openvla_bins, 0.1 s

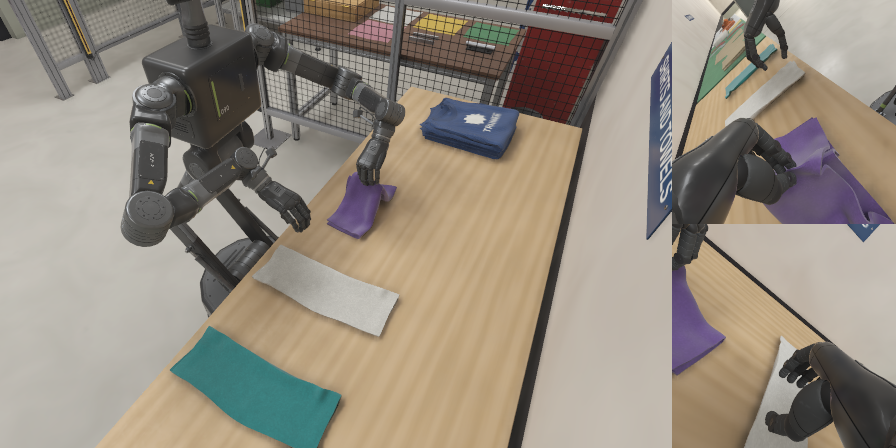R -113 -8 1162, 23 76 61, 85 15 -50, 47, tips 15 16 124, 21 78 125, 4 78 125, -13 78 122, -28 80 109. L 94 -142 1304, 0 69 72, 53 -61 59, 0, tips 14 -35 124, 22 -49 125, 4 -50 126, -13 -47 121, -28 -49 110. Base. Camera 1761, 0 -69 -72

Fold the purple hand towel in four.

128 128 128 128 128 128 126 128 128 128 128 128 128 128 128 128 128 128 128 128 128 128 127 119 120 128 128 127 0 128 128 128 128 128 128 128 128 128 128 128 128 128 128 128 128 128 128
